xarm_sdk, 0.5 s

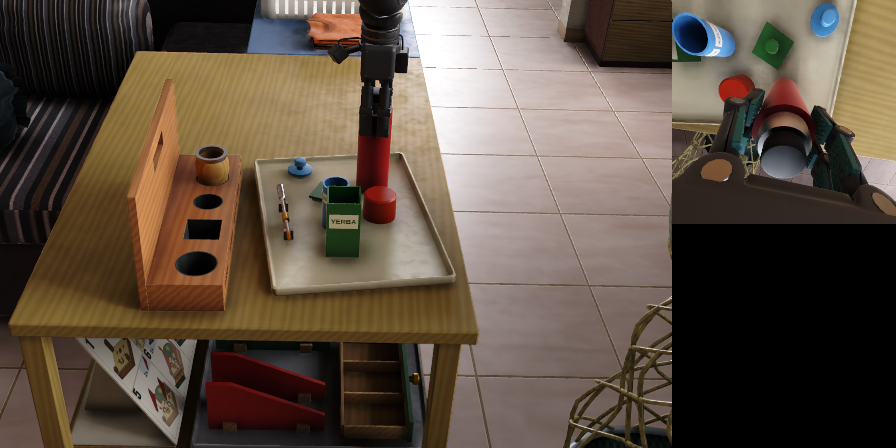R 673 -165 148, 0 0 -100, 9 -100 0, 56. Camera 502 1185 838, 14 -82 -56, -98 -19 3
arm.set_servo_cartesian([672.9, -165.0, 148.4, 179.9, 0.2, 5.0])
arm.set_gripper_position(425)

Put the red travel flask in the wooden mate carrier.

arm.set_servo_cartesian([693.5, -131.8, 234.5, 180.1, 0.2, 3.1])
arm.set_gripper_position(359)
